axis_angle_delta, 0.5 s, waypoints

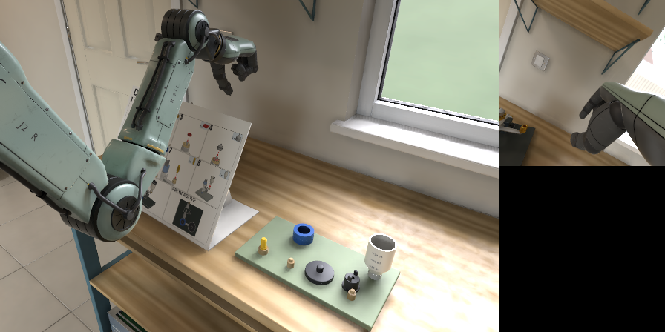R 695 211 309, 40 21 -89, 90 10 42, 20, tips 19 29 149, 20 84 150, 7 53 89, -13 48 80. Camera 85 -442 565, 62 61 -49, 71 -71 2

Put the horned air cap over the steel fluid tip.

position: 1.3 -18.8 -2.1; rotation: 0.16 -0.31 -0.94 32.6; gripper: 2.1; thumb: 0.0 0.0 0.0; index: 0.0 0.0 0.0; middle: 0.0 0.0 0.0; ring: 0.0 0.0 0.0
